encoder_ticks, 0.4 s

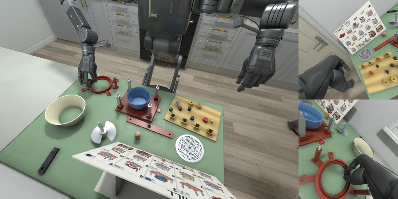R joints 96 69 -124 122 36 -41 66, 421 -271 52, 0 0 -100, 97 24 0, 21, tips 15 39 125, 21 51 126, 4 100 126, -12 51 121, -29 107 100. L joints 109 91 -98 121 75 -65 33, 415 401 234, 0 0 -100, -100 1 0, 17, tips 15 -24 124, 15 -70 126, 7 -43 74, -10 -40 66, -22 -39 60. Torso joints 272. Base. Camera 866 191 562, -62 -19 -76, -32 95 3
3144,2837,642,3435,2454,1580,2804,21,15,39,125,21,51,126,4,100,126,-12,51,121,-29,107,100,3286,3082,937,3423,2898,1310,2422,17,15,-24,124,15,-70,126,7,-43,74,-10,-40,66,-22,-39,60,272,0,0,2048

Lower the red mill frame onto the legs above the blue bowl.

3167,2854,632,3433,2493,1602,2743,14,15,43,124,21,50,125,4,94,125,-13,56,121,-28,104,102,3286,3082,937,3423,2897,1310,2422,17,15,-24,125,15,-69,126,6,-43,74,-10,-40,66,-21,-39,60,272,0,0,2048
